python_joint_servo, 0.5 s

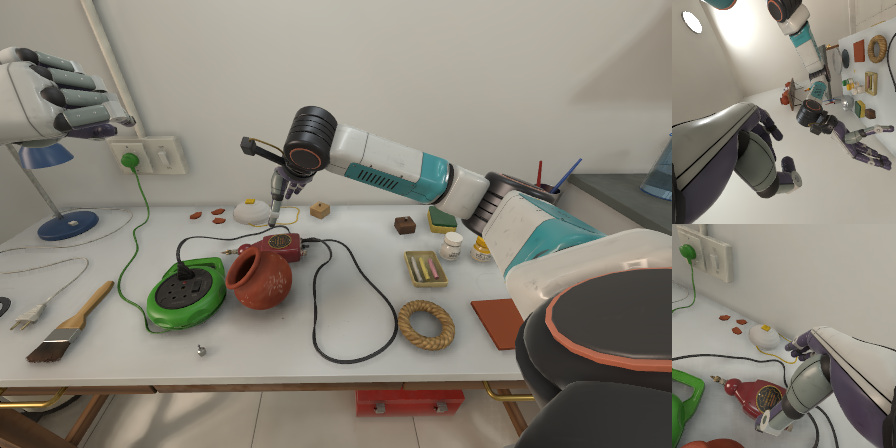R joints 55 65 -37 116 46 -82 85, 581 -325 903, 24 28 -93, 77 -64 1, 93, tips 15 -11 122, 22 104 119, 4 105 123, -12 106 120, -28 102 98. L joints 92 24 -67 80 -26 56 51, 558 -126 1114, 31 -90 -29, 85 40 -33, 12, tips 17 -26 104, 18 -69 105, 6 -36 87, -9 -32 78, -19 -32 70. Torso joints 278. Camera 139 -63 1201, 57 -59 -57, -72 -70 0
right.servo_j([0.959, 1.137, -0.643, 2.024, 0.804, -1.430, 1.481])
right.gripper.move(0.093)
right.move_thumb(0.015, -0.011, 0.122)
right.move_index(0.022, 0.104, 0.119)
right.move_middle(0.004, 0.105, 0.123)
right.move_ring(-0.012, 0.106, 0.120)
right.move_little(-0.028, 0.102, 0.098)
left.servo_j([1.608, 0.418, -1.168, 1.388, -0.452, 0.971, 0.889])
left.gripper.move(0.012)
left.move_thumb(0.017, -0.026, 0.104)
left.move_index(0.018, -0.069, 0.105)
left.move_middle(0.006, -0.036, 0.087)
left.move_ring(-0.009, -0.032, 0.078)
left.move_little(-0.019, -0.032, 0.070)
torso.move(0.278)

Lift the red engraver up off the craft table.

right.servo_j([0.819, 1.099, -0.691, 2.006, 0.664, -1.314, 1.550])
right.move_thumb(0.016, -0.010, 0.121)
right.move_index(0.021, 0.103, 0.119)
right.move_ring(-0.012, 0.105, 0.120)
right.move_little(-0.029, 0.101, 0.098)
left.move_ring(-0.009, -0.032, 0.077)
left.move_little(-0.018, -0.032, 0.071)
